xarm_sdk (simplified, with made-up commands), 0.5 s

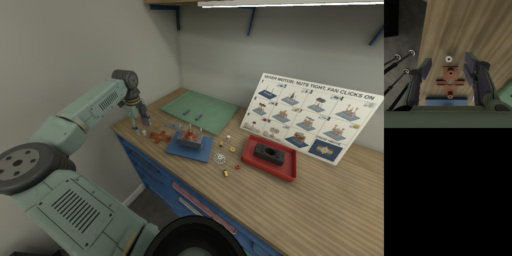R 713 284 914, 0 0 -100, 97 -24 0, 67. Base. Head 3 42. Camera 240 4 1349, 74 4 -67, 5 -100 0
arm.set_servo_cartesian([713.5, 284.3, 914.0, -180.0, -0.2, 76.3])
arm.set_gripper_position(474)
base.move(0.0, 0.0, 0.0)
head.move(3.0, 42.0)

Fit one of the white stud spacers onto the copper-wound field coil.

arm.set_servo_cartesian([713.5, 284.5, 890.7, -180.0, -0.2, 76.3])
arm.set_gripper_position(197)
base.move(-0.1, 0.0, 0.0)
